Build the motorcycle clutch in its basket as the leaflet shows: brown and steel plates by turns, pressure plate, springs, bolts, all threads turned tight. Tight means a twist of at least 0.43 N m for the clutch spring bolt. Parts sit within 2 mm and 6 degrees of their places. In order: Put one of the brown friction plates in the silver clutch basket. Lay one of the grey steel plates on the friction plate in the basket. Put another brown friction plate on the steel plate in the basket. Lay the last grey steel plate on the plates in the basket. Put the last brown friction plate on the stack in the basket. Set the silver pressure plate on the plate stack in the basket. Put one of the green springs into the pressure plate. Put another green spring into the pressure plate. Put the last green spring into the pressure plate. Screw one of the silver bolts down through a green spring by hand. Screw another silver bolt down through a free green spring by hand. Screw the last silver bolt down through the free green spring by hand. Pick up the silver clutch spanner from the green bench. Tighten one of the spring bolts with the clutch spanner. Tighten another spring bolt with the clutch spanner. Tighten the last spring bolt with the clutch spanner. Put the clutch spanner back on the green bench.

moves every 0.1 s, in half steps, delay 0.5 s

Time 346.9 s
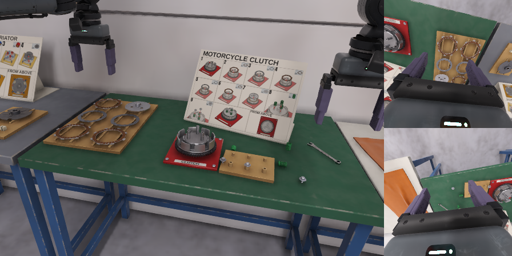C527 R579556370500600500402500521094e565453306 L432556447500600500402500521094e380508373

hold
R492502497
R476504493500498500500
R449508488497496500500
R424512482496496501500
R405516478496494501500
R397516475496492501500
R394516475496494501500
R397516475496494501500
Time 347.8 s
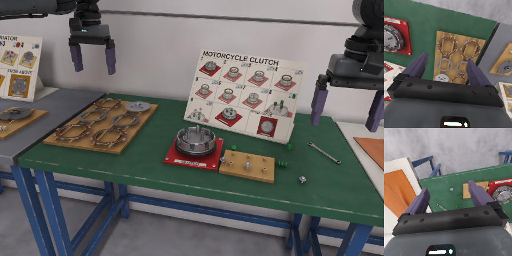C527 R575557369500600500402500520094e565453305 L432556447500600500402500521094e380508373

R397516475496492501500
R397516475496492501500
R397518475494494500500
R396516477494494500500e474550511
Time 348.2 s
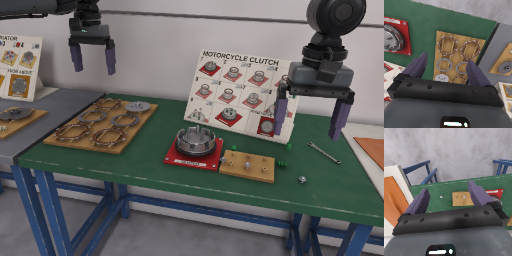C527 R554560364499600496401500516094e563456302 L432556447500600500402500521094e380508373

R397516478496494501500e481542521
R401516477496494501500e487538530
R421512480496494501500e490530532
R445508487e494518528
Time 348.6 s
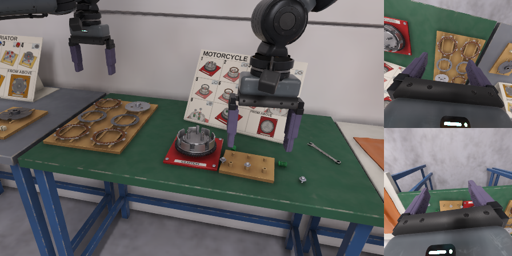C527 R531564358499600493401500510094e558464300 L432556447500600500402500521094e380508373

R470504493499498501500e498508518
hold
R500500500
hold
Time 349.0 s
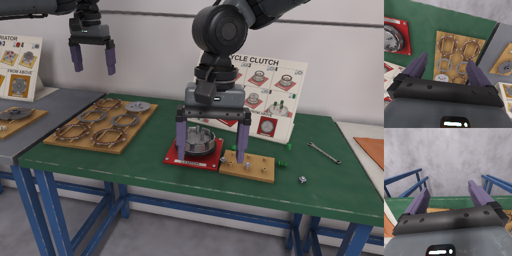C527 R508567353500599489400500506094e554474305 L432556447500600500402500521094e380508373

hold
L499500501
L496500507504504501500
L489502514508508503500
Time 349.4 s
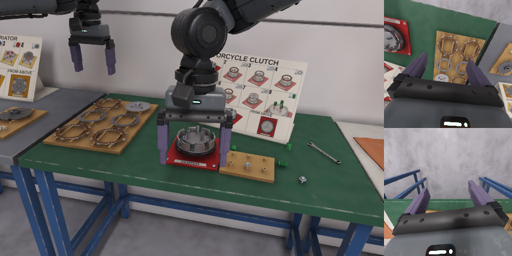C527 R503568352499599489400500504094e553477309 L432556447500600500402500521094e380508373

L481502524514512503500
L473502532520518506500
L467502538524524507500
L466502539525530509500
L466502539527536510500
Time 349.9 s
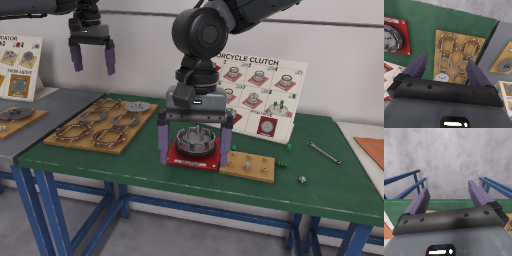C527 R503568352499599488400500504094e553477309 L431556448499600502403499523094e380508373

L464502535527540510500e422490521
L462506527525546509500e414484521
L460510514521550510500e409478519
L458516500514554511500e408472518
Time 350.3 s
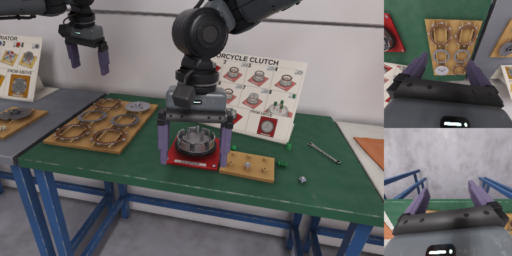C527 R503568352499599489400500504094e553477309 L426556454496599515407491535094e371508376

L453522484508556511500e407464516
L444526468504554513500e407458513
L437532453497554514500e409452511
L428536439490552513500e415448508
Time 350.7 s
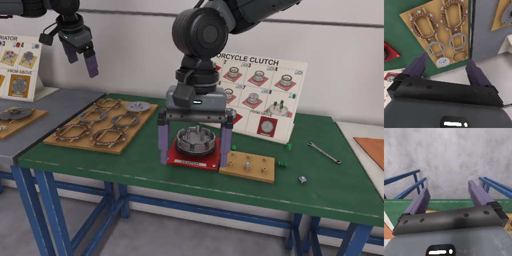C527 R503568352499599489400499504094e553477309 L417558462498592538426473561094e354506380

R500500500 L419534429484548513500e419444506
L407532420477542514500e426442505
L404528417474538514500e436440504
L404522417474532514500e443442502
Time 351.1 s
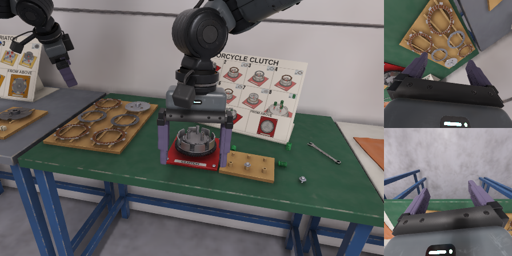C527 R503568352499599488400499504094e553477309 L405563457506590543460463584094e333498384

L407514420476526513500e452448500
L414506427474520511500e459452498
L426502436479516510500e470460498
L440498450483510508500e476468498
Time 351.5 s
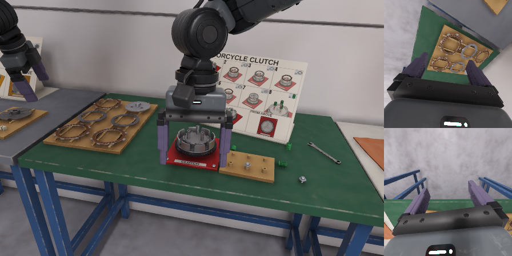C527 R503568352499599489400499504094e553477309 L387570441509596528496472596094e315486386

L456498461486506506500e486478500
L475498480491504503500
L490500493
hold
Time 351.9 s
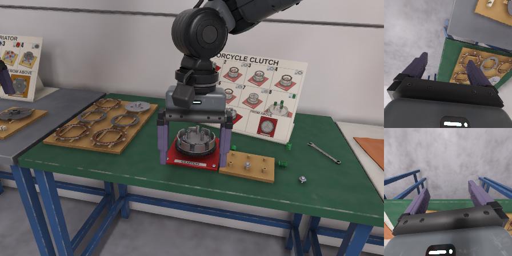C527 R503568352499599488400500504094e553477309 L367572424504600509516491598094e304473386

hold
hold
L500500500
B501499500
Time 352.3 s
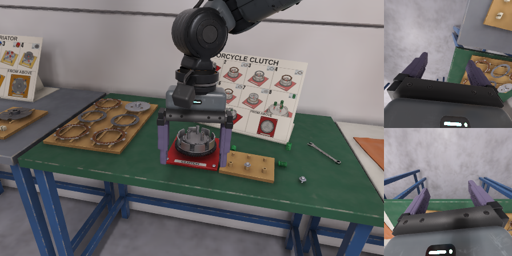C527 R503568352499599489400500504094e553477309 L358572417500600500521500598094e300468385

B507497500
B516492500
B525487500
B533483500
B541479500
B547476500
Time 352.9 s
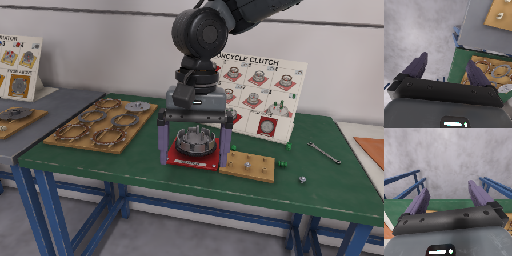C527 R503568352499599488400500504094e553477309 L359572417500600500521500598094e300468385

B552473500
B556472500
B558471500
B558470501
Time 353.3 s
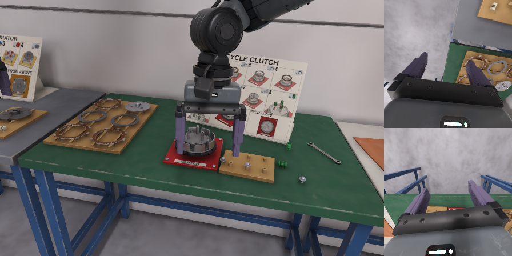C527 R512568362499599488400500504094e560477317 L367572427500600500521500598094e307468394

B558470501
B556471500
B552473500
B547475500
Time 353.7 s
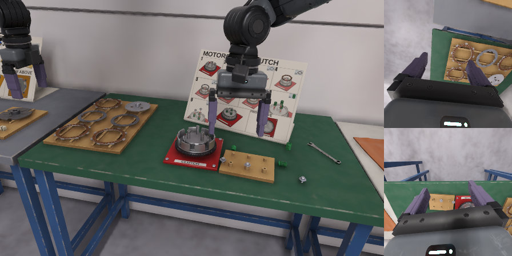C527 R529568383499599489400500504094e577477337 L384572448500600500521500598094e323468414

B542479500
B535482500
B527486500
B518491500
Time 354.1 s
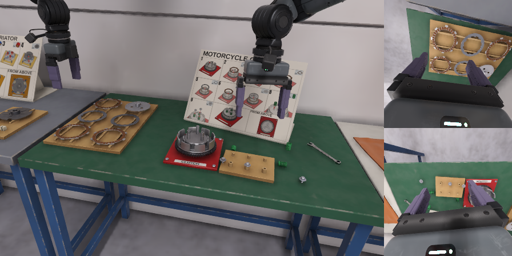C527 R547568406499599489400500504094e595477360 L402572471500600500521500598094e342468436

B509496500
hold
hold
hold
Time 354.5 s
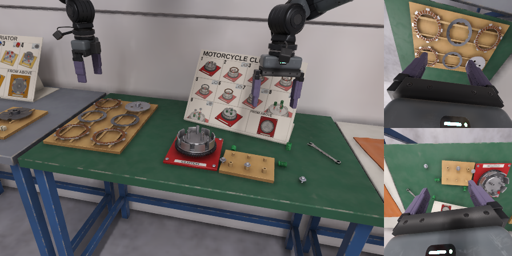C527 R560568421499599489400500504094e609477376 L415572486500600500521500598094e355468452

hold
L501500499500500500460
L504500490500500500460
L510504479500500500460
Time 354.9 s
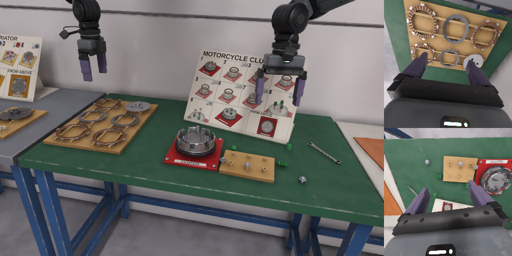C527 R562568424499599488400500504094e612477381 L417572489500600500521500598094e359468457

L520516461
L530530442
L534548430500500500472
L536560425
L537568424
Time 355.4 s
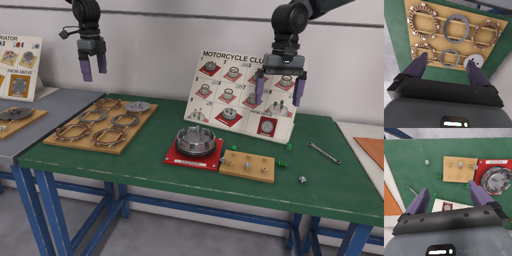C527 R562568424499599488400500504094e612477381 L418572488500600500521500598094e358468456

L537570427
L530568439
L520568458
L510568476
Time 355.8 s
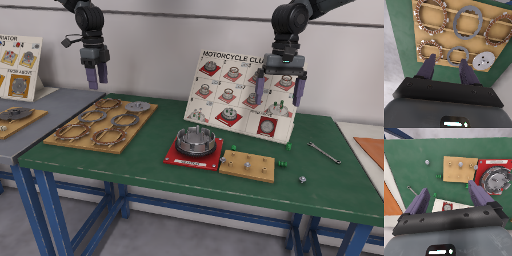C527 R562568424499599488400500504094e612477381 L423579476500600500521500598052e360472453

L504562490
L501546499
L501530501
L499514501
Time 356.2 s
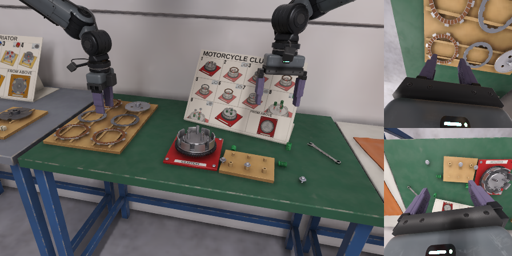C527 R562568424499599488400500504094e612477381 L431594461500600500521500598052e366482446

hold
hold
L500500500
hold
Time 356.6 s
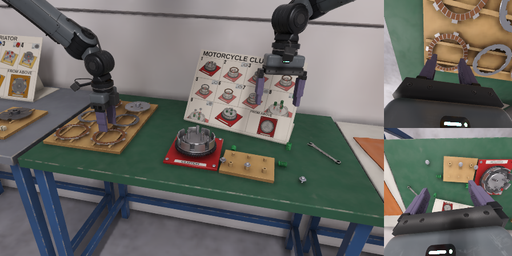C527 R562568424499599488400500504094e612477381 L433606457500600500521500598052e372489444

hold
L501510499
L501522499
L501528499
L500528500
L501518499
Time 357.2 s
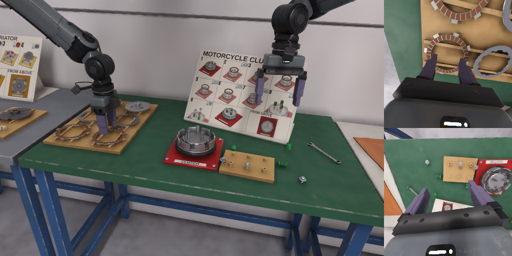C527 R562568424499599488400500504094e612477381 L433609457500600500521500598052e372489444

L500506500500500500520
L500502500
L500502500
hold
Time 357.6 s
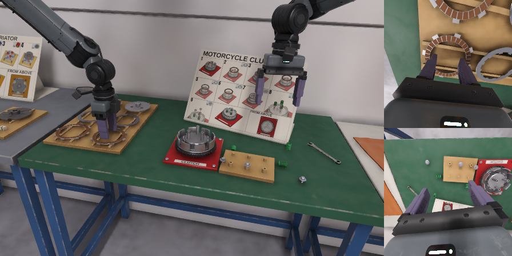C527 R562568424499599488400500504094e612477381 L433614457500600500521500598052e375491444

hold
hold
hold
hold
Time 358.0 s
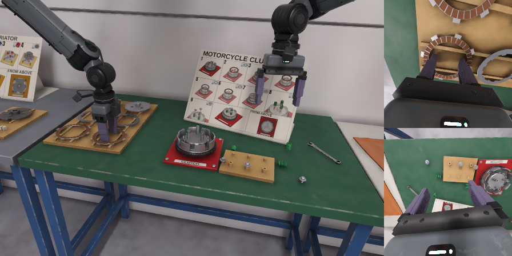C527 R562568424499599489400500504094e612477381 L433616457500600500521500598053e376492444

L500488500
L503472500
L513450499
L527432496500498500500e482482507
L555430491500496500500
L579440486499496501500
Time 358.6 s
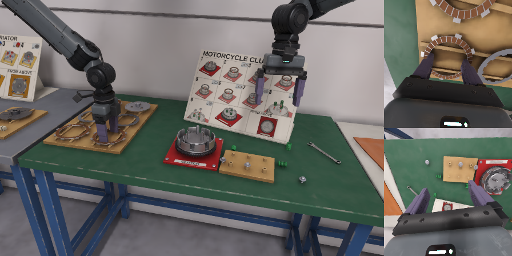C527 R562568424499599488400500504094e612477381 L433616457500600500521500598067e376493444

L599462481499494501500
L603482482500494500500
L605494481500494500500
L605498481500494500500
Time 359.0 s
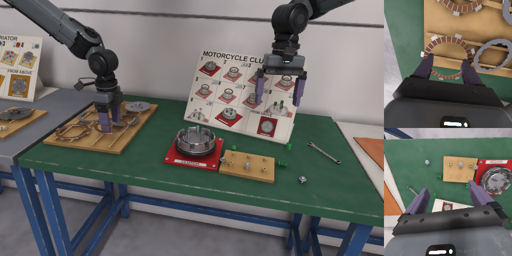C527 R562568424499599488400500504094e612477381 L437603456500600500520500598067e372489444

L605500481500494500500
L605500481500494500500
L605498481500494500500
L603498480500494500500
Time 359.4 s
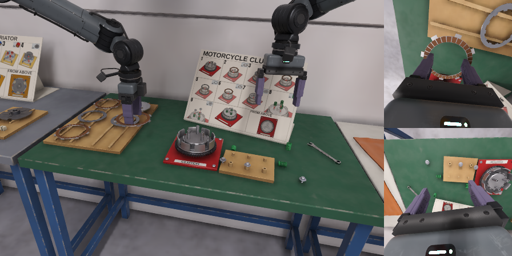C527 R562568424499599488400500504094e612477381 L459596452500600500516500599068e381496443

L599500481500494500500
L593500484500496500500
L574498486500496500500
L550498490
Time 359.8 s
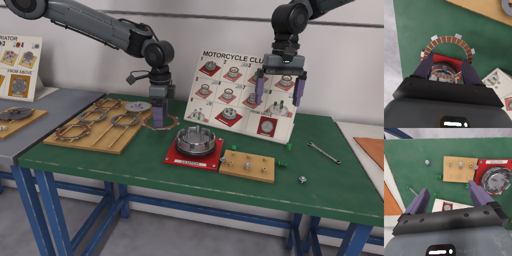C527 R562568424499599488400500504094e612477381 L482596448500600500511500599068e400505440

L523500495
L507500499
hold
hold
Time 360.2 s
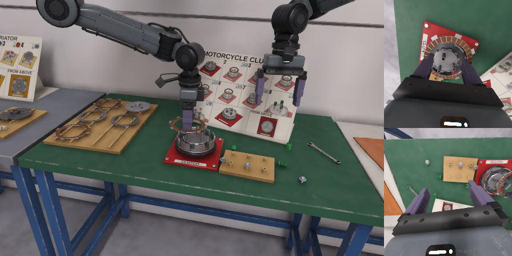C527 R562568424499599488400500504094e612477381 L503596444500600500507500600068e419510439

hold
L501512501
L500526503
L500536503
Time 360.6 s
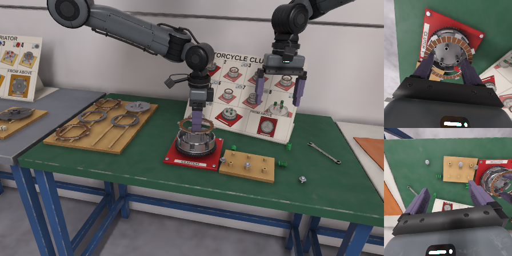C527 R562568424499599488400500504094e612477381 L508596443500600500506500600068e426510439

L499538501
L500532500
L501524501
L501514501501500499500
L500506500
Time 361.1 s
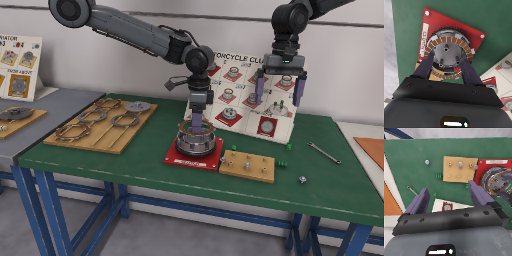C527 R562568424499599488400500504094e612477381 L508599443500600500506500600068e427510440

hold
hold
L500500500500500500495
hold
